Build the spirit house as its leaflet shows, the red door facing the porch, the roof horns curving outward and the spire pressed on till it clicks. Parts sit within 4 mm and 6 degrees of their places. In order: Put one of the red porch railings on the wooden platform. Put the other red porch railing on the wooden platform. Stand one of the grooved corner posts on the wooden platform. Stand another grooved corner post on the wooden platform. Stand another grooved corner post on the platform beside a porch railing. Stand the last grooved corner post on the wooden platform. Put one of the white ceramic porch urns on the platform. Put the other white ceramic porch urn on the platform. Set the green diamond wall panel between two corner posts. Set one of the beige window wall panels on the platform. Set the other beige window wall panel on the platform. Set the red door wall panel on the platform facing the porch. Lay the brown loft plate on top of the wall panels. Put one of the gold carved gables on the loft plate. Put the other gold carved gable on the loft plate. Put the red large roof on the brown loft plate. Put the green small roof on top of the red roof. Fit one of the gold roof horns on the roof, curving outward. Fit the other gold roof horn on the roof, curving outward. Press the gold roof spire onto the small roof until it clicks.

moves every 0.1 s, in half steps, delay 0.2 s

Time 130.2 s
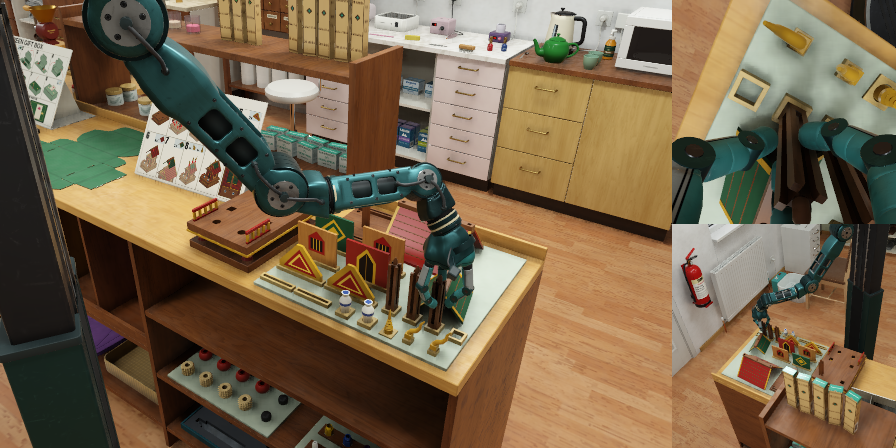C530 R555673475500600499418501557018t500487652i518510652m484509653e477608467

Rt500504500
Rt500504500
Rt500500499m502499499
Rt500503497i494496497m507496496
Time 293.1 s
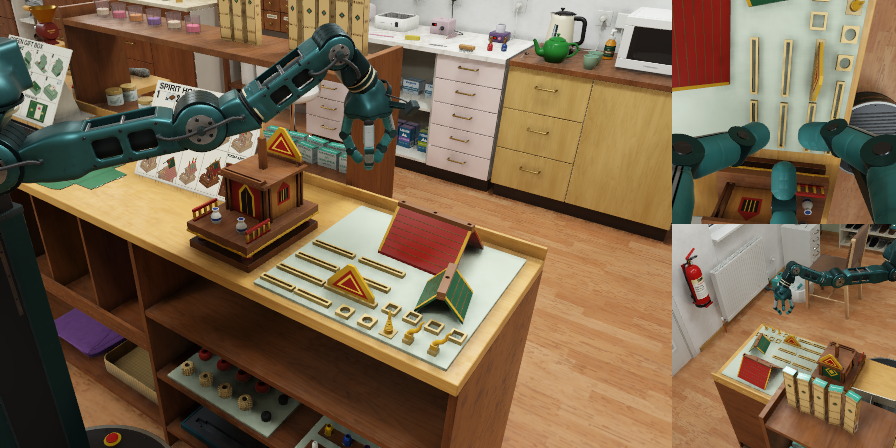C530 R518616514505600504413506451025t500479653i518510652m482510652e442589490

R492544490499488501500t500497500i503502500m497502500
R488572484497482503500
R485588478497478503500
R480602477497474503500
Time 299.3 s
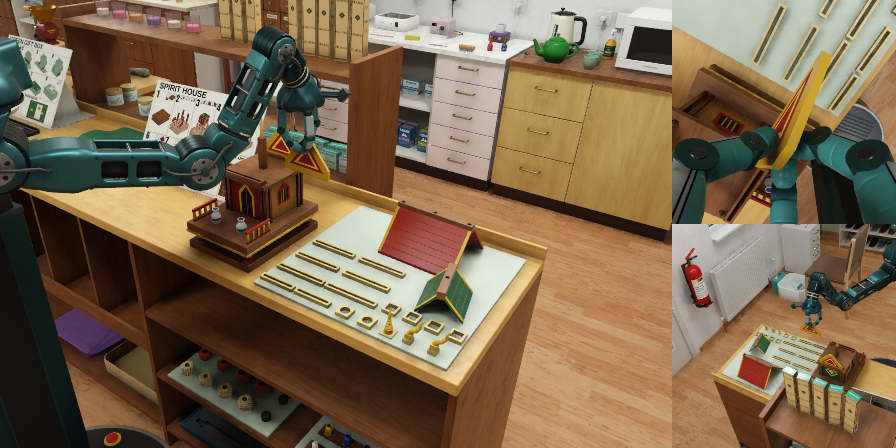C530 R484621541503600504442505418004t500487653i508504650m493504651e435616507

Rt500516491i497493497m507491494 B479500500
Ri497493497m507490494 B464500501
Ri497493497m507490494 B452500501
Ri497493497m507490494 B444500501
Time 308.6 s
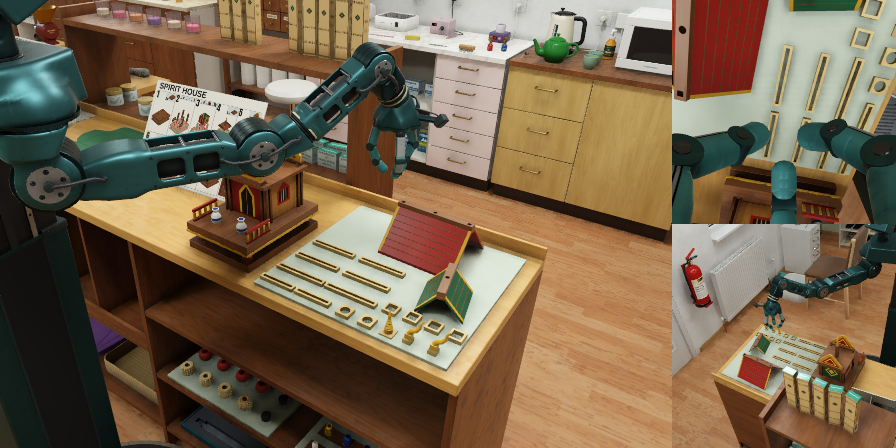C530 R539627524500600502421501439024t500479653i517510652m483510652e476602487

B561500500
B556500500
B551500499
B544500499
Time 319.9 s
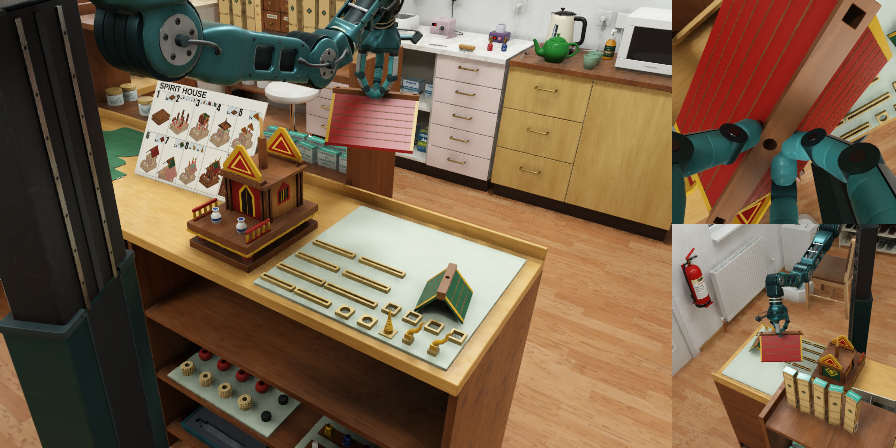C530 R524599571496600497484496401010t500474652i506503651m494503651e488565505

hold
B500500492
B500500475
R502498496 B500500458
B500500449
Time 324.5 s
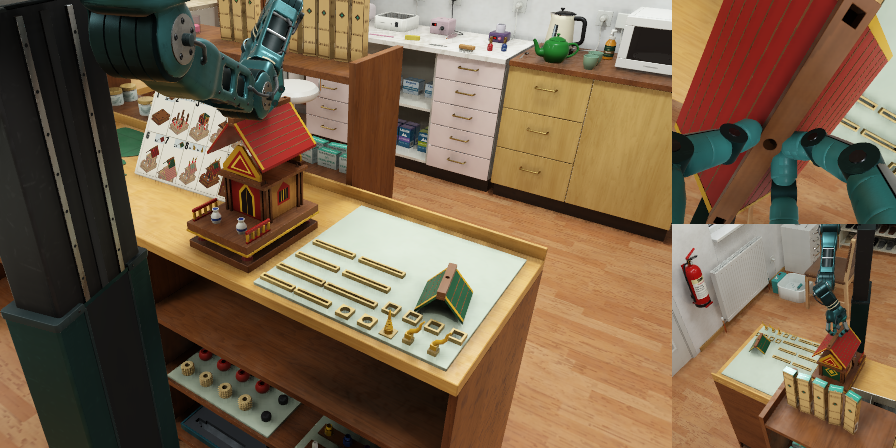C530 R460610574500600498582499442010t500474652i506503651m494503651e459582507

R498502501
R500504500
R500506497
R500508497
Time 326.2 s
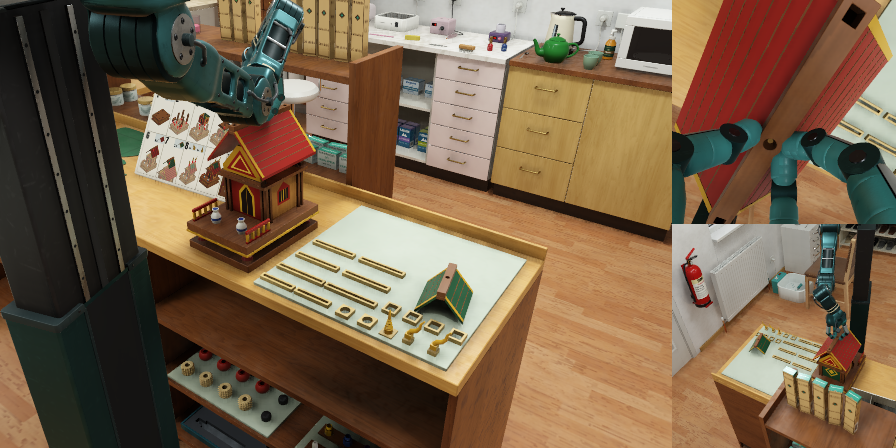C530 R459617574500600499582499442010t500474652i506503651m494503651e459585505

R500528500
R500516500
R502506499500500500500
hold
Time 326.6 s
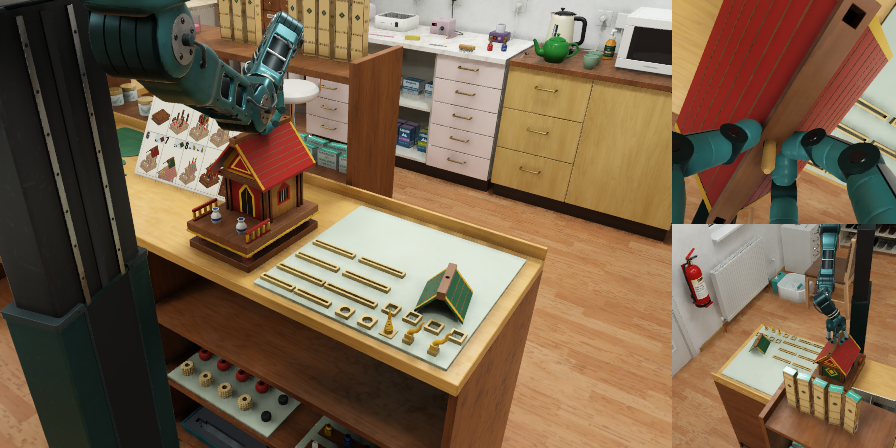C530 R459624574500600499582499442010t500474652i506503651m494503651e458587504

Ri482490487
hold
Rt500513495i486492491m514492491
Rt500504498i495497497m505497497
R499500498t500499500i501500500m499500500
Rt500499500i501501500m499501500
Rt500499500i501501500m499501500
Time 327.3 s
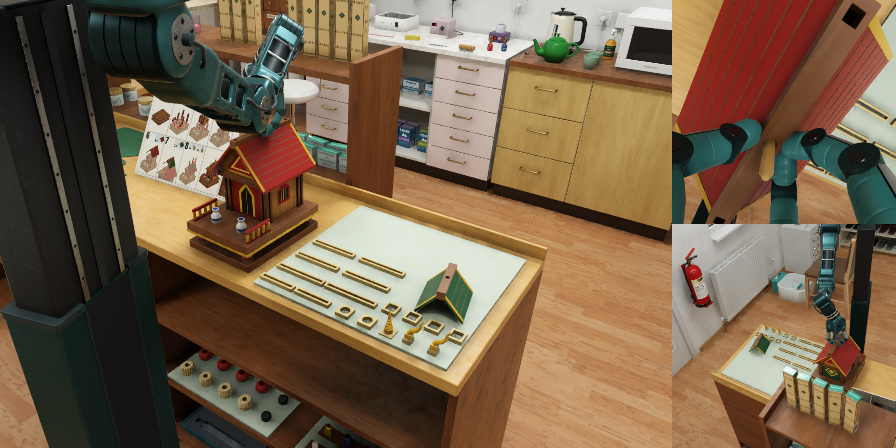C530 R459624574500600499582499442011t500473652i506504651m494504652e458587504

Rt500498500i502501500m498501500
Rt500495500i507504500m494503500
Rt500489500i519511500m482510500
R500500500t500489500i520511500m481511500
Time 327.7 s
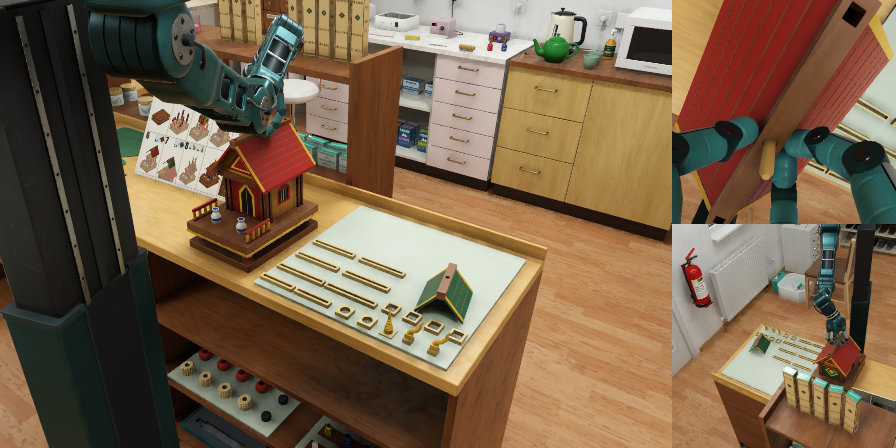C530 R459624574500600499582499442018t500469652i509505652m491505652e458587504

Rt500494500i514508501
Rt500499500
Rt500503500
Rt500504500
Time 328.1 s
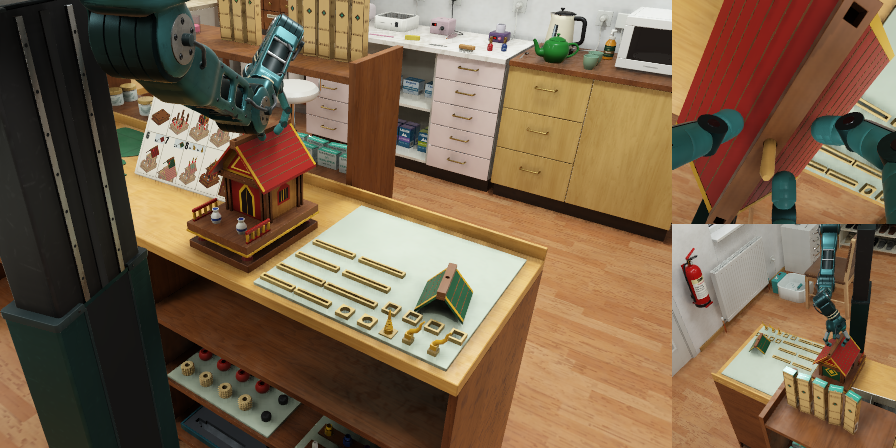C530 R459624574500600499582499442053t500460652i528516652m472516652e458587504

Rt500505500
Rt500505500
Rt500503500
R500498500
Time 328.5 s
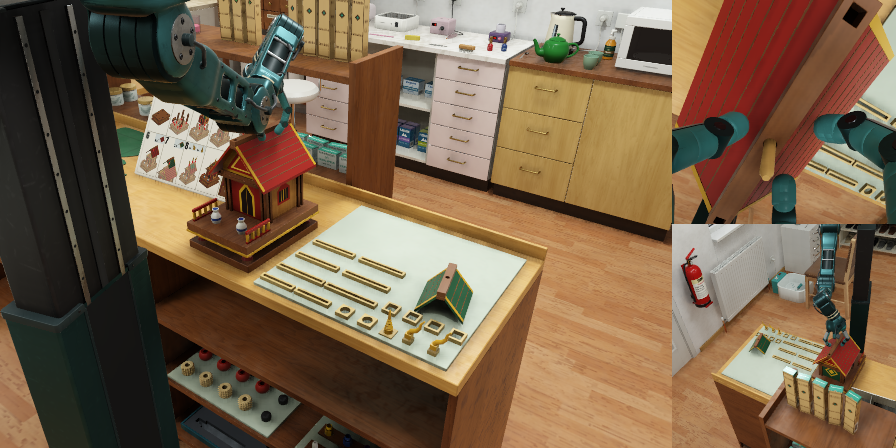C530 R459624574500600499582499442050t500465652i528516652m472516652e458587504

R500488500
R500474500
R500452500
R507436502500500497500
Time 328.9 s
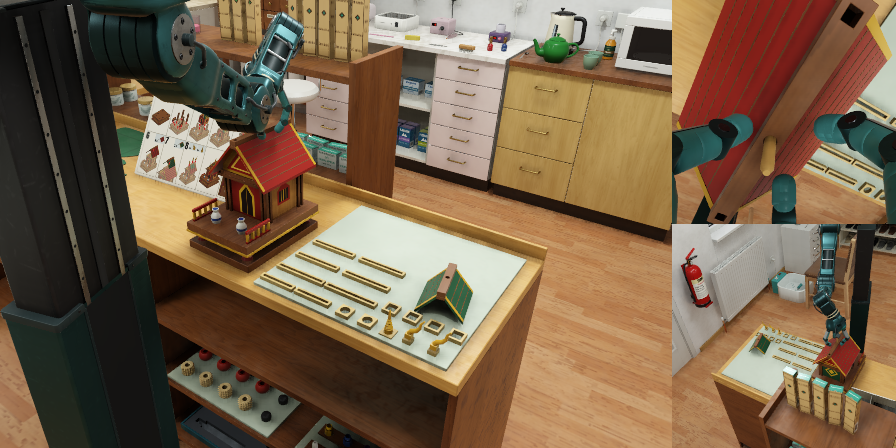C530 R459622574500600499582499442049t500466652i528516652m472516652e458586504

R533448509507492489500
R561472517515486480500
R583500521520480470500
R597518523521476466500
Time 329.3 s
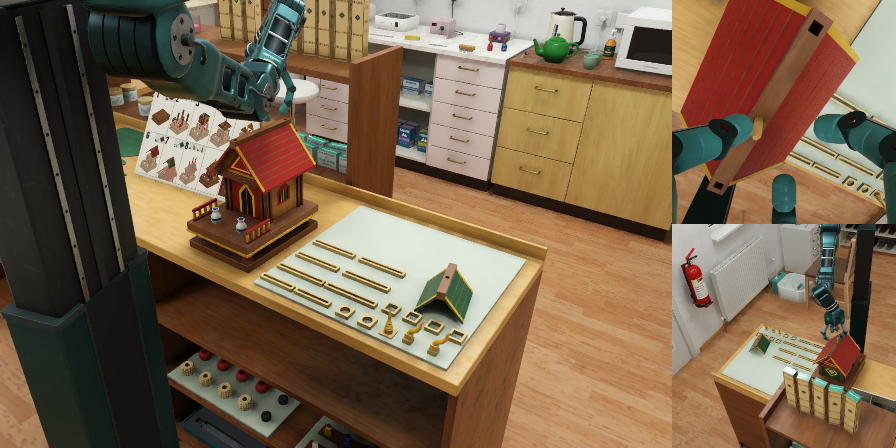C530 R466612576508600504584496447049t500466652i528516652m472516652e461581507

R603526520519474463500
R604522518518472462500
R602520513515470459500
R604516512515466456500
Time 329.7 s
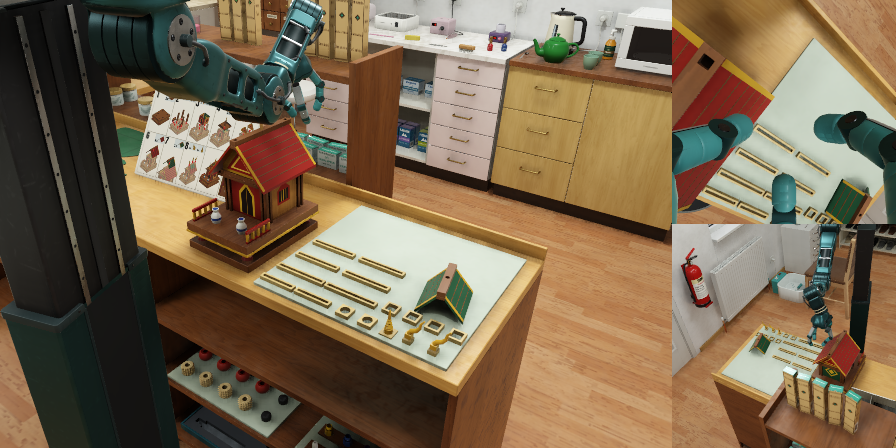C530 R489616581531593522590479462049t500467652i528516653m472516652e466583504

R605516506511462454500
R605514501507460452500
R600512497504456449500
R591514494499454449500
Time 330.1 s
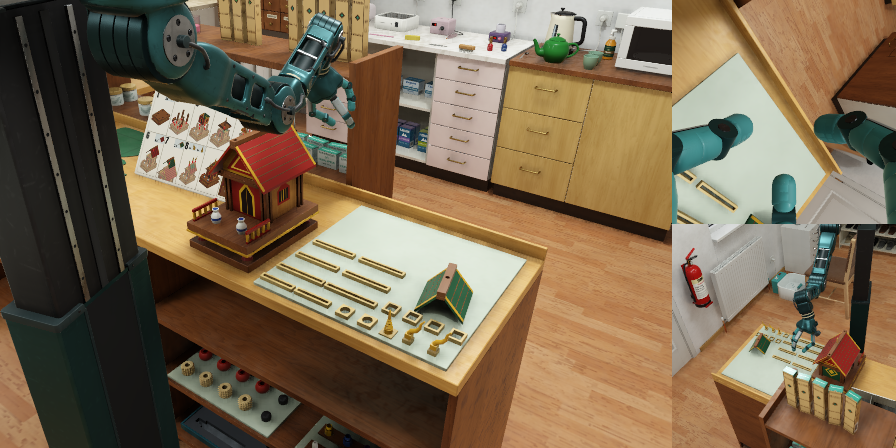C530 R512619583551576540586451484049t500467652i528516653m472516652e471586500

R585516489494452450500
R577516485491452452500
R569520479485452455500
R560522475482450457500
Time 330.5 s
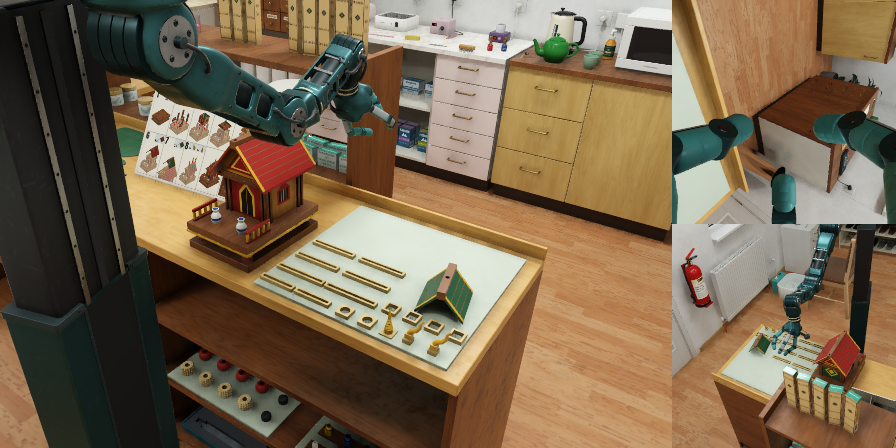C530 R531622581558557558563423513049t500467652i528516653m472516652e476590494

R552528469479450460500
R546534464475450461500
R539538459472450463500
R535542455469450466500
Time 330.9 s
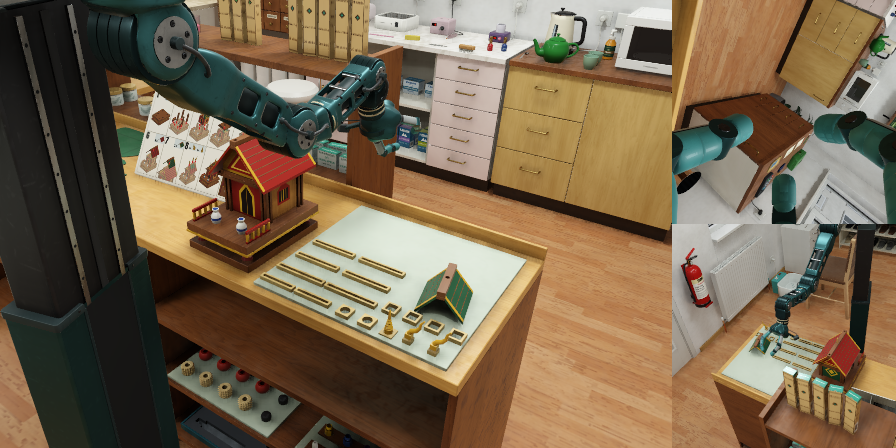C530 R543628575550551570527414543049t500467652i528516653m472516652e481593489

R530548449467450470500
R528548443464450473500
R524552435461450475500
R522556429461452478500
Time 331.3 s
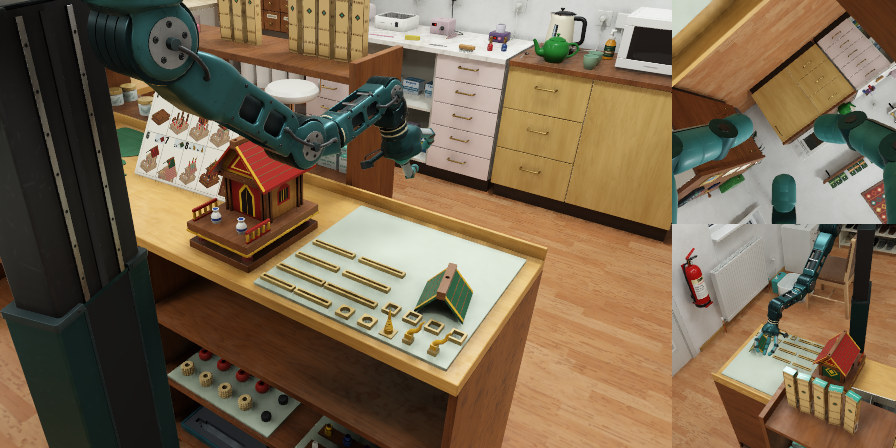C530 R550638564535559573486426566049t500467652i528516653m472516652e484596484

R519556424458452481500
R517556418456452482500
R516554413456452485500
R515552409454454489500
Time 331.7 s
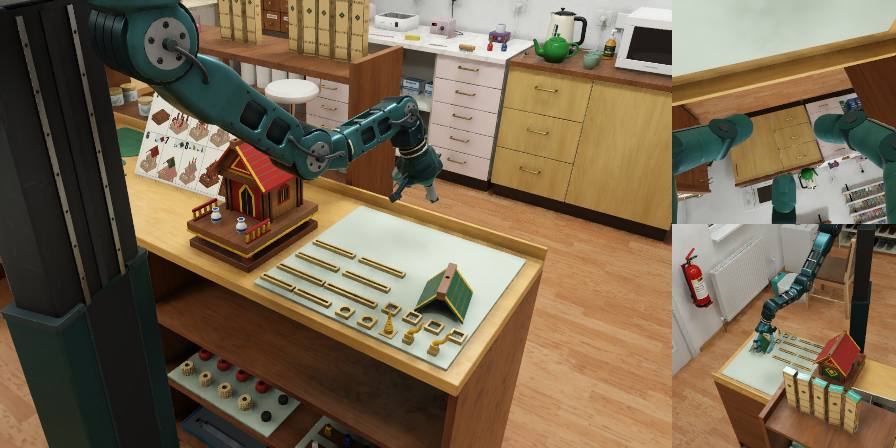C530 R554650547519576562451453573049t500467652i528516653m472516652e487598478

R515546406454458492500
R514544405455458493500
R511538404458460496500
R511532410459464498500
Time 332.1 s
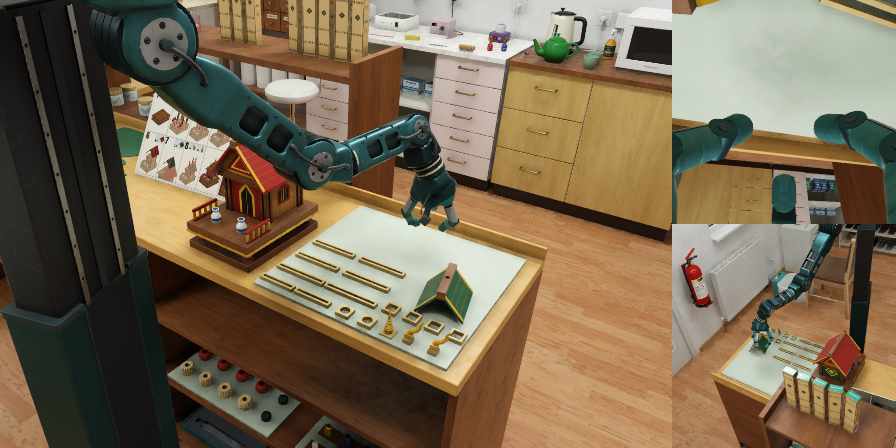C530 R556661526507592538425480564049t500467652i528516653m472516652e488600474

R511524420463470500500
R508520428469474500500
R506514442474478501500
R505510454480484501500
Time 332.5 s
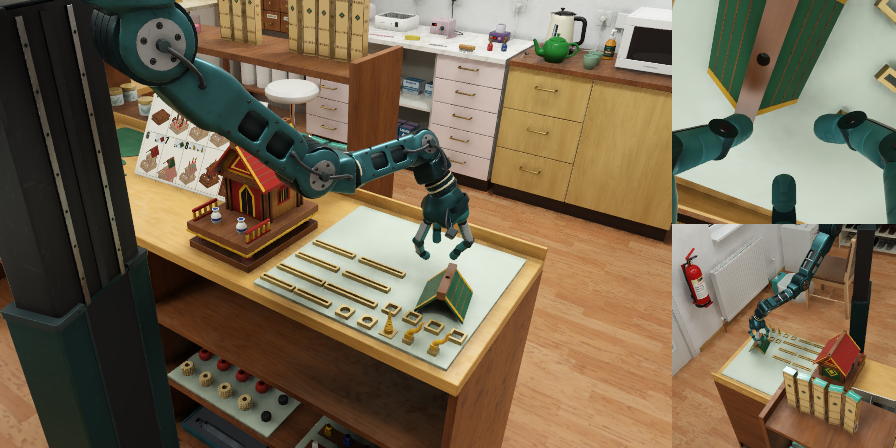C530 R558667508502599512412495547049t500467652i528516653m472516652e489602470

R506506466484488500500
R502504477490492501500
R501502489494496500500
hold
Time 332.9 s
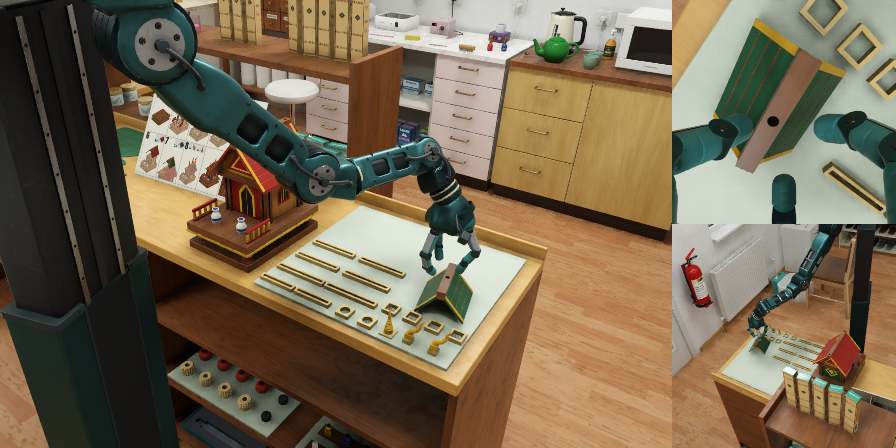C530 R559669499500600501408500538049t500467652i528516653m472516652e489603468

hold
hold
R498518504501500502500t500502500i498499500m501499500
R498536504t500506498i492496497m506496498
R500536503t500502500i497499500m502499500
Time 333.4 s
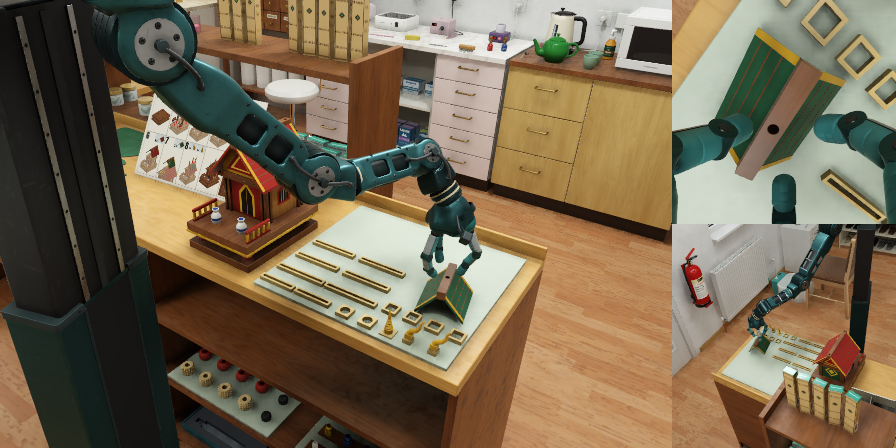C530 R559670499500600500407500538049t500467652i528516653m472516652e490602468

R500524503t500499501i502501501m499500501
R501512502t500498501
R500502500
hold
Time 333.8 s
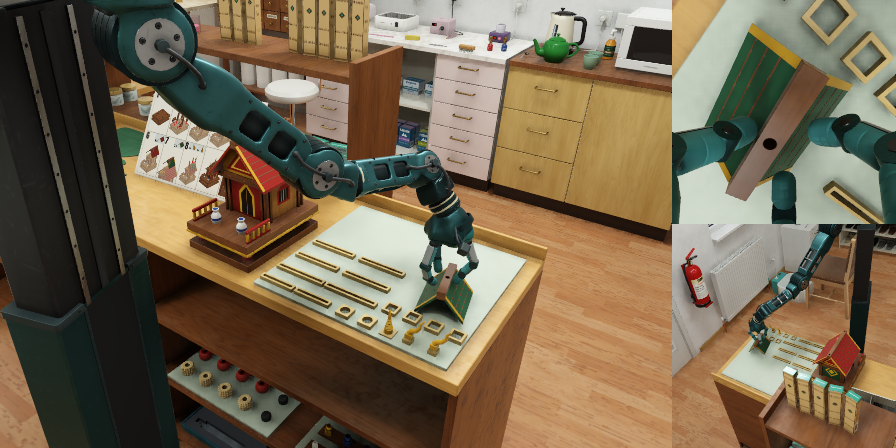C530 R559676500499600500407500538045t500469653i526515652m474515652e491600470

hold
R500500500t500503500i497498500m502499500
Rt500505500i495497500m504497500
Rt500505500i495497500
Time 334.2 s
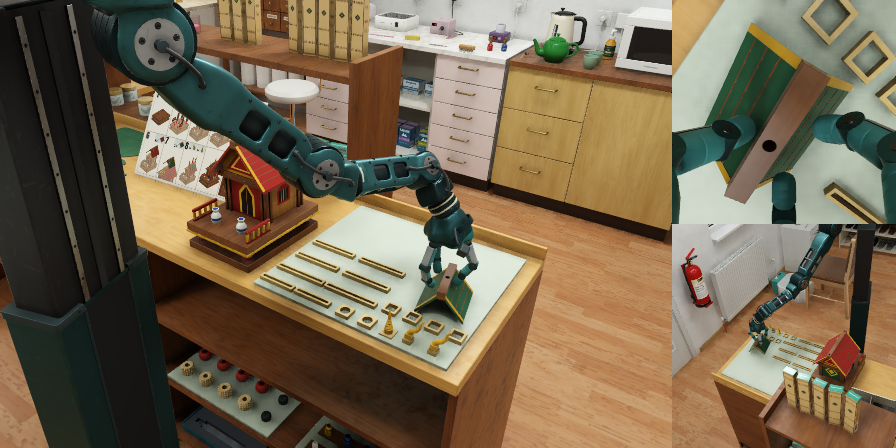C530 R559676500500600500407500538046t500469652i527516653m473516653e491600470

Rt500505500i495497500m504497500
Rt500499500i495497500m504497500
Rt500499500i495497500m504497500
Rt500498500i495497500m504497500
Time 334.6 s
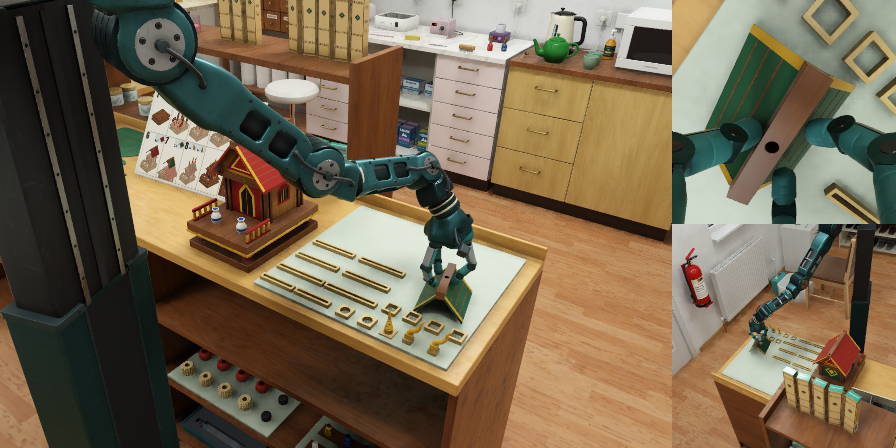C530 R559676500500600500407500538034t500474653i521512653m478513653e491600470

Ri495497500m505497500
Ri495497500m505497500
Ri494497500m505497500
Ri494497500m505497500
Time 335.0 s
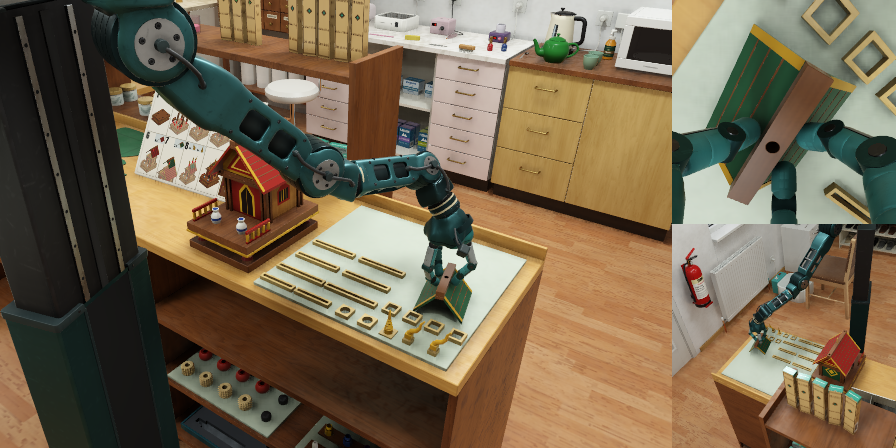C530 R559676500500600500407500538026t500472653i515509653m484509653e491600470

Ri494497499m505497500
Ri493496499m505497500
Ri494496499m505497500
Ri494497499m505497500
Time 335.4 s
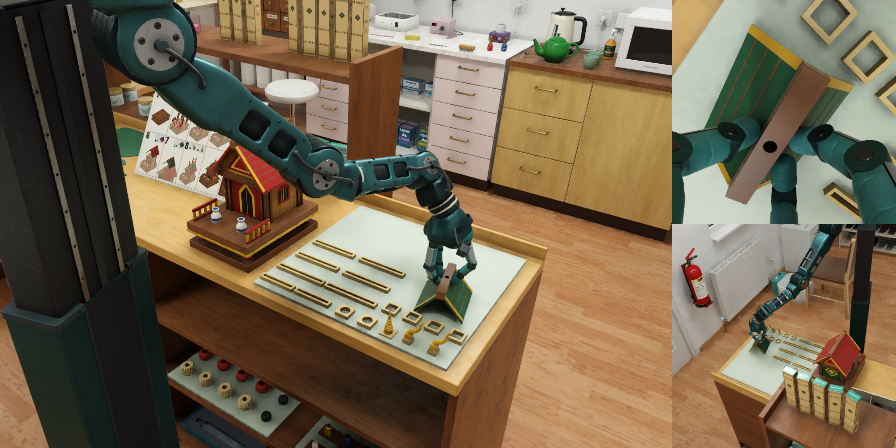C530 R559676500500600500407500538018t500472653i510506653m489506653e491600470

Rm505497500
Rt500505498i494496496m505497497
Rt500511496i487493491m511494492
Rt500516494i482490487m516491487
Ri482489487m516491488
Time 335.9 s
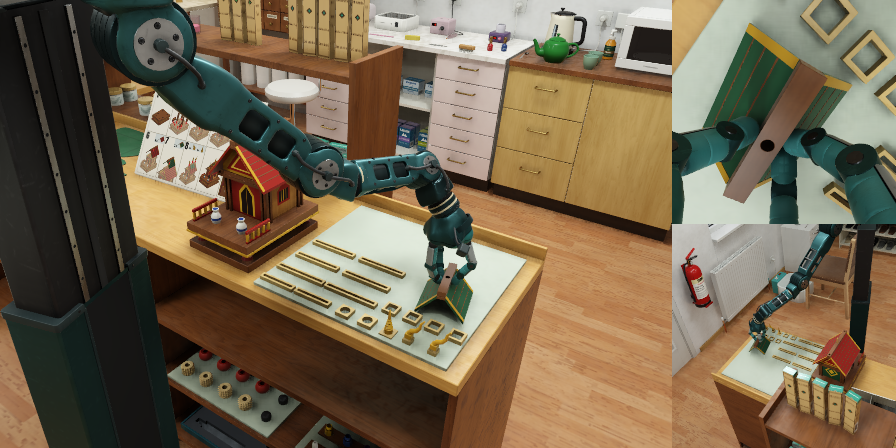C530 R559676500500600500407500538011t500472652i506504652m494503652e491600470

hold
R502490499
R503476500
R503452503
R502432509503502500500
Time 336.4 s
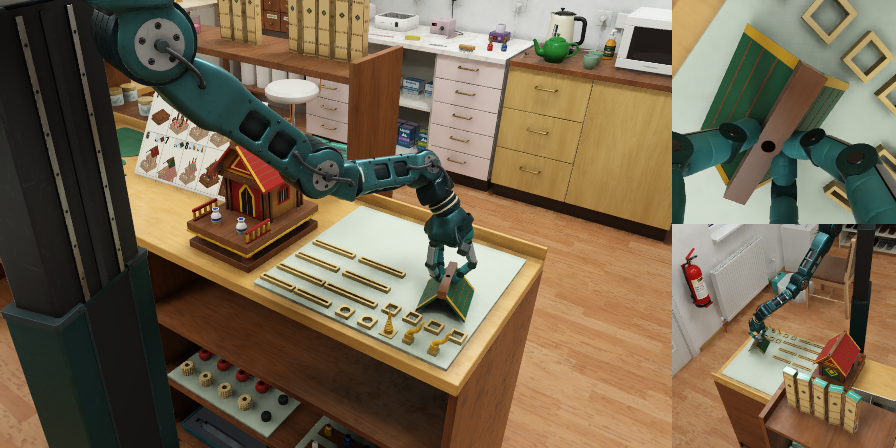C530 R559674500500600500407500538010t500473652i506503652m494503651e491601469

R498416523510508499500
R492412540519514497500
R489426564528520500500
R487444581537526500500
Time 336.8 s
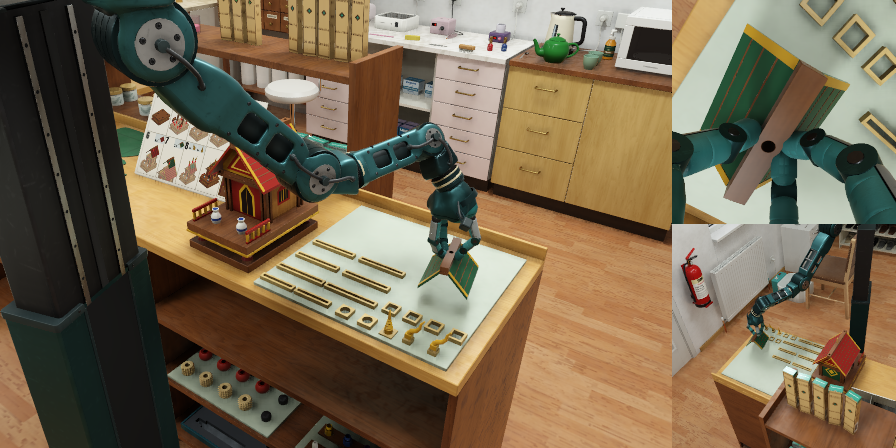C530 R559657505501600508410498543010t500473652i506503652m494503651e489602469

R488454591541532502500
R486462595542534504500
R488460594544536505500
R486456592542538506500
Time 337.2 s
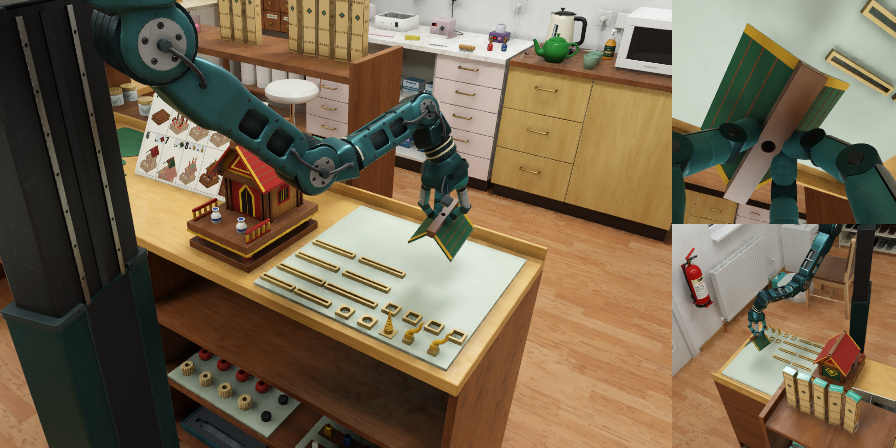C530 R557646525506593536421482559010t500473652i506503652m494503651e489600473

R487450590543538508500
R484446589543538511500
R483444585543542514500
R481442584543544516500
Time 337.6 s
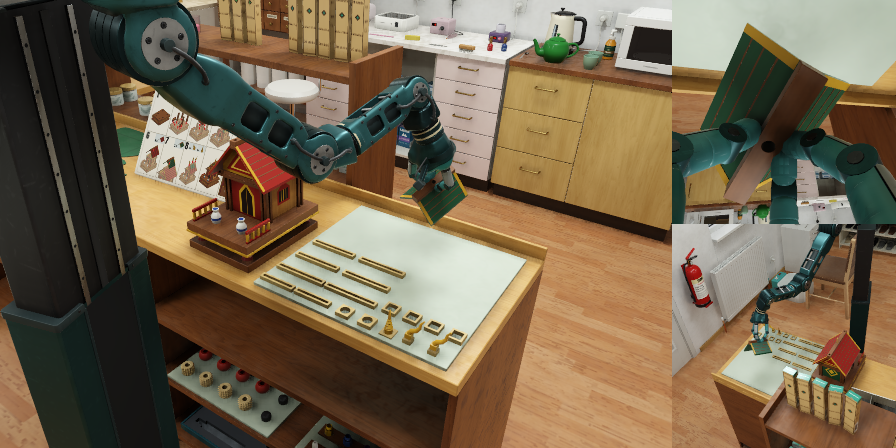C530 R554636545515578561442457569010t500473652i506503652m494503651e488597479

R480440579544544521500
R478438573543546524500
R476438567540546526500
R473442562537546529500
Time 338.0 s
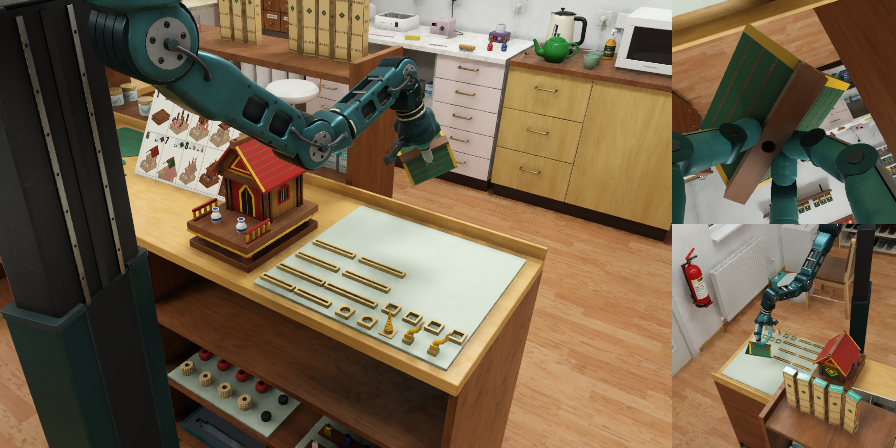C530 R550622563528559576474429565010t500473652i506503652m494503651e486593484

R471446553534548531500
R467448548531548534500
R465454542530546535500
R461458538528546539500
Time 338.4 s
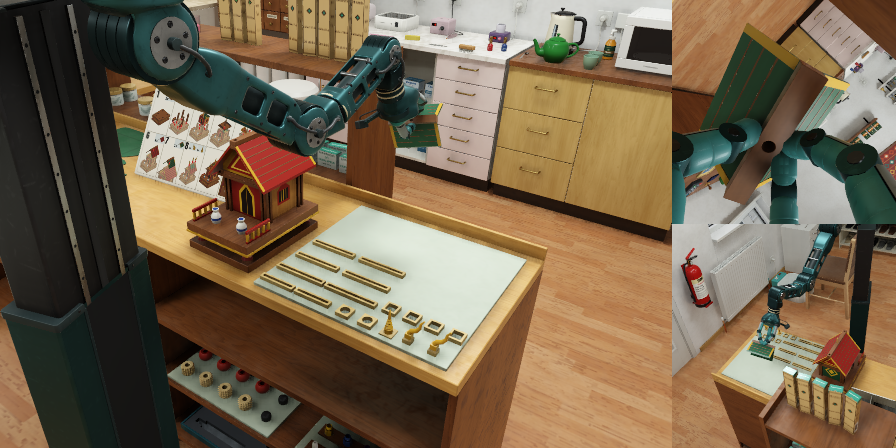C530 R544610576544547576513413547010t500474652i506503652m494503651e483589490

R453464531523546540500
R448466525520546543500
R441474520516546547500
R435476518511546548500
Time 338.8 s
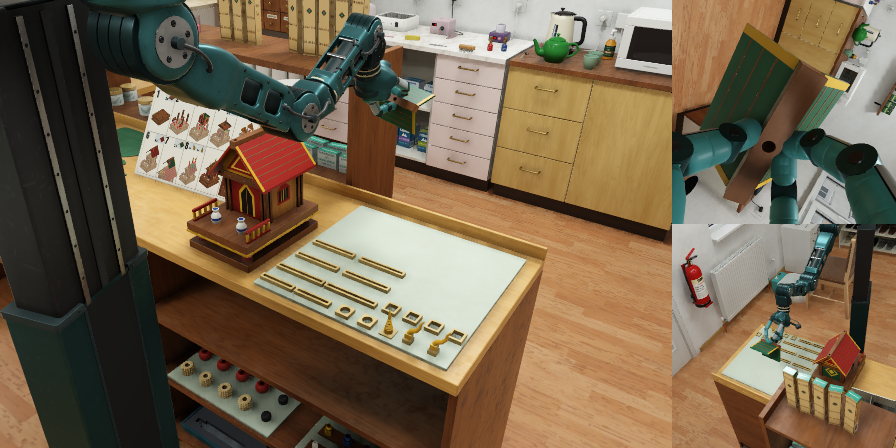C530 R535602583555549568551416520010t500474652i506503652m494503651e480585496

R425480513507544549500
R420482507506544550500
R412484501500542550500
R404484497496540551500
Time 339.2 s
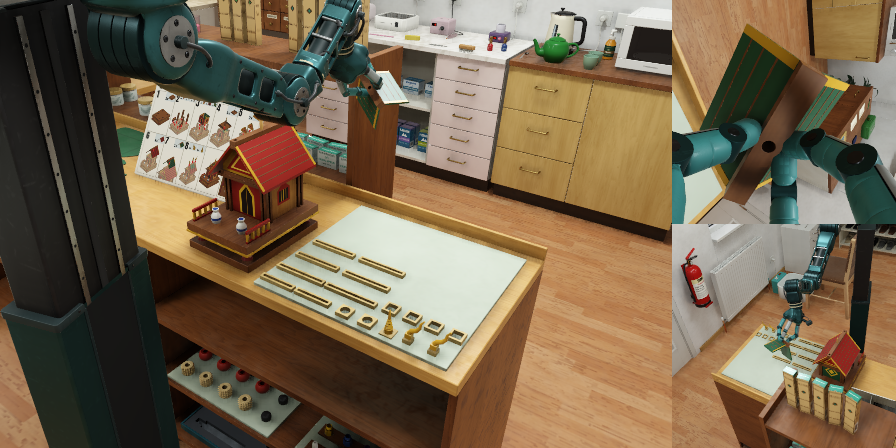C530 R519598586555565552580440492010t500474652i506503652m494503651e475580502

R400484493493540550500
R399482488489538549500
R399482483485534544500
R400480480484530543500
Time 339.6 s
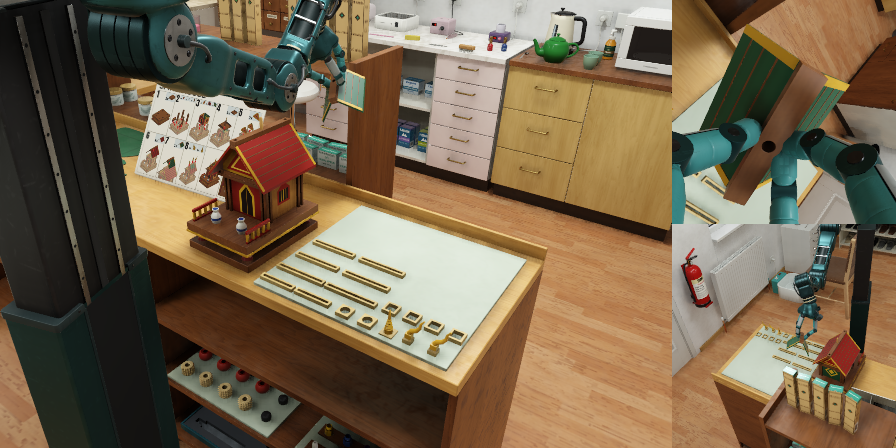C530 R497595584539585534590471469010t500474652i506503652m494503651e469576507

R400478477479528541500
R403478475478526539500
R404488473477524535500
R413508471477522532500
